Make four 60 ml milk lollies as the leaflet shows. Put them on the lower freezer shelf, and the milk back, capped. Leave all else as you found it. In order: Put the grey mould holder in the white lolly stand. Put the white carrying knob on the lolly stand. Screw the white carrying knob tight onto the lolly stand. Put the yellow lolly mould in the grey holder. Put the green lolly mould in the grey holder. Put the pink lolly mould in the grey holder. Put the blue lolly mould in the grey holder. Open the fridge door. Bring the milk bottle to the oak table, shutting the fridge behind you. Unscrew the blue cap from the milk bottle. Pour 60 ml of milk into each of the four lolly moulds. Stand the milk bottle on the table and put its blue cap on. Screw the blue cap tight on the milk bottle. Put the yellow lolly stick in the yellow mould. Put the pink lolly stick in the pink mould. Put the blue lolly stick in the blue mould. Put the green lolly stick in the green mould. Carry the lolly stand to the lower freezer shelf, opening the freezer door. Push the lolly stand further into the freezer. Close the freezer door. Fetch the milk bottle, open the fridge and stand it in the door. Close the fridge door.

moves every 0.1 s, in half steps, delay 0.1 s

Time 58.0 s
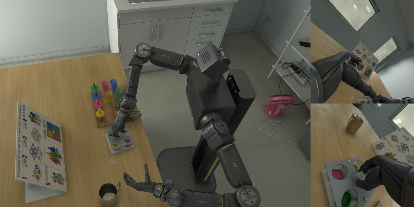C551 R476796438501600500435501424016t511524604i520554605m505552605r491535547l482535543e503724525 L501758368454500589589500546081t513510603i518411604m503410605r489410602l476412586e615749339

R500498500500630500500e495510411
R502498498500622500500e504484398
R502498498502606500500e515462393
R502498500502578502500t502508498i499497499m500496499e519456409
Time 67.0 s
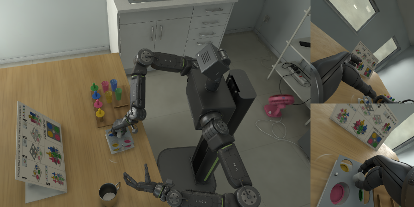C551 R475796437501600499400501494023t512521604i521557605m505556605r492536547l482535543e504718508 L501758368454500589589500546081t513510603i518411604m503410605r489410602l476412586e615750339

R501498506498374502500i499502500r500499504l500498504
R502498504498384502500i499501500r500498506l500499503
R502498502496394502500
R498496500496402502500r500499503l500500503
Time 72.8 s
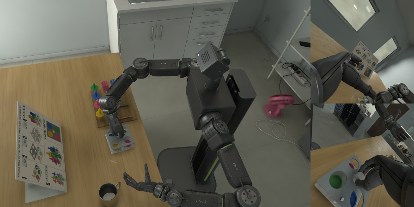C551 R475796438501600499553499415017t513525604i519555605m506555605r492533550l482533545e501745518 L501758368454500589589500546081t513510603i518411604m503410605r489410602l476412586e616749339

R502502502500538500500t501518494
R502502502500574500500t501519494i499492498m500490497r500501499l500501499e504472557
R502500502500602500500t502520493i499491497m500490496r500501499
R502500502500612500500t502522492i499490497m500489496
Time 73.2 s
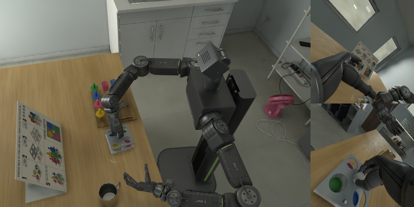C551 R475796438500600500533500406016t513525604i520554605m505554605r492534548l482534543e501743523 L501758368454500589589500546081t513510603i518411604m503410605r489410602l476412586e615749339

R502500502498610500500l500501499
R504502502496606500500r499501499e506426503
R504502502496604498500e502466496
R502500502498608498500
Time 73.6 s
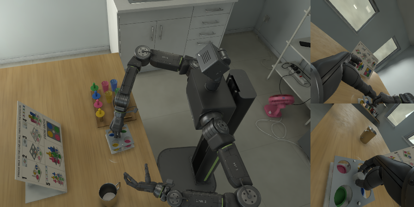C551 R476796438500600500467500406016t513525604i520554605m506554605r492535547l482535543e502729528 L501758368454500589589500546081t513510603i518411604m503410605r489410602l476412586e615750338

R500500502498618500500t503520493i498491497m499489495
R500500502498626500500
R500500500500630500500e495492411
R502500500500626500500t502519493m500491496e505452386
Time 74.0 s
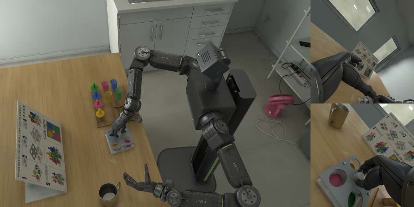C551 R476796438501600499415501448016t513525604i520554605m505554605r491536547l482535542e502730523 L501758368454500589589500546081t513510603i518411604m503410605r489410602l476412586e615749339

R502500500502610500500e516432379
R502498502502588500500t502513496i499495499m500494498e522436396
R502498502502554500500t501503500i500499500m500498500
R502498502502520500500t501500500i500501500m499500500e512476463
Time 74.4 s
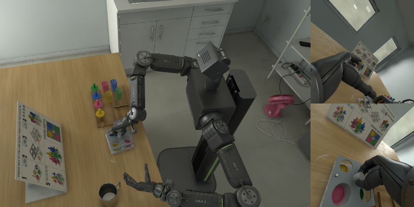C551 R476796437501600498402501518017t512524604i520554605m505554605r491536547l482535542e504719503 L501758368454500589589500546081t513510603i518411604m503410605r489410602l476412586e615750339

R502500504502478500500t501499500i500502500m500501500
R502500504502442500500t501499500i500502500m500502500
R502500502500408500500t501498500i500503500m500503500e486520579
R502500502500386502500t500495500i500504500m500505500r500500501l500500501e483548611
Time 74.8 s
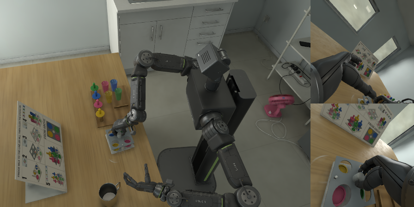C551 R476796438501600499400501508021t513522605i520556605m505555605r491536547l482535542e504717504 L501758368454500589589500546081t513510603i518411604m503410605r489410602l476412586e615749339

R502500504498376502500r501497503l501498504
R501498506498374502500t500497500r500498505l500499503
R502498504498382502500i500501500r500499503l501499505
R502496502498394502500r500500502
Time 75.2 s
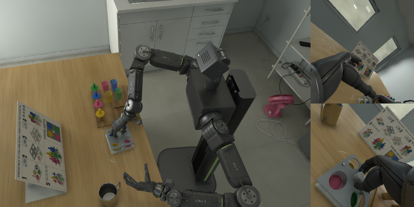C551 R476797438501600500419501441030t513518605i520560605m505560605r492533550l482534545e503723521 L501758368454500589589500546081t513510603i518411604m503410605r489410602l476412586e615750339

R498496500496402502500r500500502l501499503
R496496500496404502500i500501500e493570525
R498496502496402502500t500502500i500500501m500498500r500500503l500500501
R500498504496394500500t500506500i500496500m500495500l500500501
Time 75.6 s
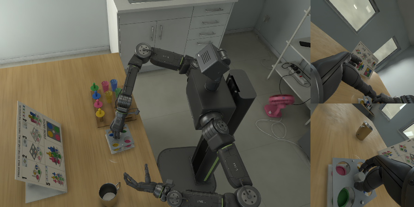C551 R476797437500600501469501405030t513517605i520560605m505560605r492533553l482533549e502727527 L501758368454500589589500546081t513510603i518411604m503410605r489410602l476412586e615750339

R502498504496384500500
R504498500496396500500t500505500i500494500m500495500
R504496500496420500500t500504500i500500501m500496500
R504496502498452500500t500504499i500499499m500498499
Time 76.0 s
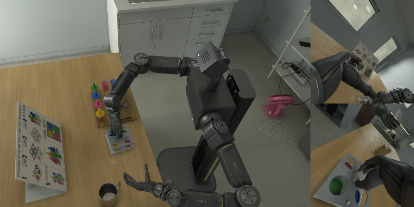C551 R475796438500600500533500406021t513523605i520557605m505555605r492533555l482533550e501743523 L501758368454500589589500546081t513510603i518411604m503410605r489410602l476412586e615749339

R504496502500476500500t501513496i499495498m500496498r500501498l500500498
Rt501521492i499490497m500491496r500500497
Rt501520492i499490497m500490495l501500498
R502498502500512502500t501515495m500490496r500500498l501501498
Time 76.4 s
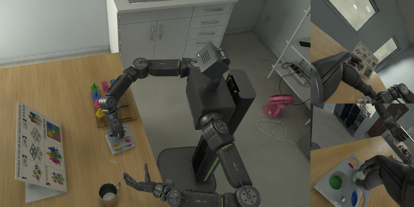C551 R476796438501600499553499415016t513526604i520556605m505554605r492534553l482533548e501745518 L501758368454500589589500546081t513510603i518411604m503410605r489410602l476412586e616749339

R502500502500530500500t500513496i498491498m500491497r500500498e500488522
R502500504500564500500m500492497r500500498l500500498
R502500504500596500500t501515495m500491497r500500498l500500498
R500500504500610500500t502518494i499491497m500491496r500500498e505428547
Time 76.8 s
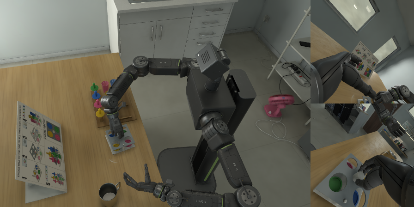C551 R476796437500600500538499407016t513526604i520555605m505554605r492534551l482534546e501743522 L501758368454500589589500546081t513510603i518411604m503410605r489410602l476412586e616749339

R502498502498608500500t502519493i499490497m500490496r500500498l500500498
R502498502498602498500t502520493r500501498e508406501
R504500502498600498500l500501498e505448494
R504500502498602498500
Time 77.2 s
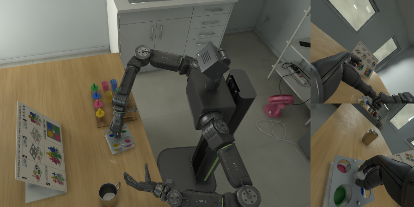C551 R475796438500600500474500404016t513526604i520555605m505554605r492534548l482533544e502729527 L501758368454500589589500546081t513510603i518411604m503410605r489410602l476412586e615750339

R502498502498610500500r500501499
R502498500498620502500
R500498500498628502500
R500498500500630502500e497496407
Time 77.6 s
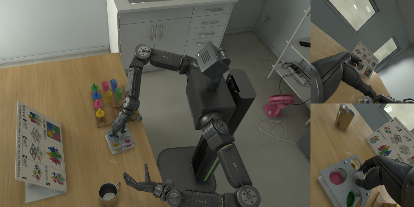C551 R476796438502600500420501439016t512526604i520555605m506554605r492535547l482535543e502727524 L501758368454500589589500546081t513510603i518411604m503410605r489410602l476412586e615750339

R500498500500618500500t503519493i498492498r499501500l500501500e506466394
R502498500502602500500t503517494i498493498m499491496e517446391
R502498502502570500500t501508498i499497499m500496499r500501500e518452415
R502498502502540500500t500499500i501500500m501500500r501499500l500499500
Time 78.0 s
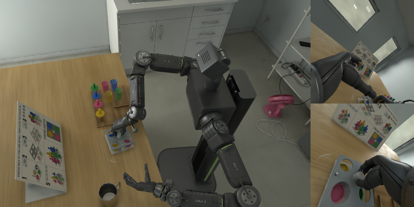C551 R475796437501600498400501507016t512525604i520555605m505554605r491536547l482535543e503723508 L501758368454500589589500546081t513510603i518411604m503410605r489410602l476412586e615750339

R502498504502498500500i501501500m501501500e507478487
R502498504500460500500t500499500i500502500m500502500e502480520
R504498502500424500500t500499500i500503500m500502500e492502560
R504498502500396500500t500497500i500504500m500504500e487526595
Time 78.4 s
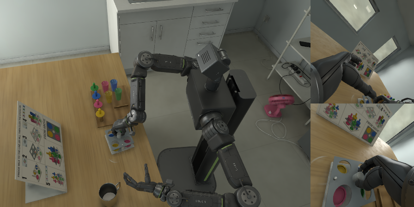C551 R475796438500600499401501514020t512523604i521556605m506555605r492535547l481534543e504718503 L501758368454500589589500546081t513510603i518411604m503410605r489410602l476412586e615749339

R502500504500380502500t500495500m500505500r500499502l500500502
R502500504498372502500i499502500m499505500r499499505l501499503
R502498504498378502500t501497500m499502500l501499505e504498563
R502496502498390502500l500500503
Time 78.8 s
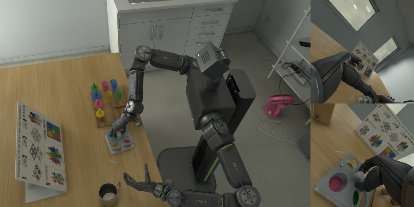C551 R476797438501600500414501449029t512519604i521560605m506561605r492534549l482534545e503721519 L501758368454500589589500546081t513510603i518411604m503410605r489410602l476412586e615750339

R500496502498402502500r500500502l500500503
R498496500496406502500r500500502e495550532
R498496500496408502500e490604537
R500498502496404500500t500504500i500498500m500497500r500500502l500499501
